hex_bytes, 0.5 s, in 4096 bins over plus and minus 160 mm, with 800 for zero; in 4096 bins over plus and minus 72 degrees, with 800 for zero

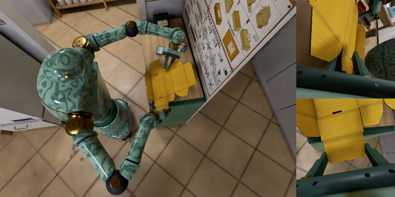R 29 870 233, 41 79 46, 85 -51 11, 88. L 69 822 522, -31 56 -77, -82 -57 -9, 36. Base. Camera 911, -7 93 35, 100 7 0

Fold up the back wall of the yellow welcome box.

8068097FE7FC7FA8083CB80C85B8017FC7FB7FAE4C800800800
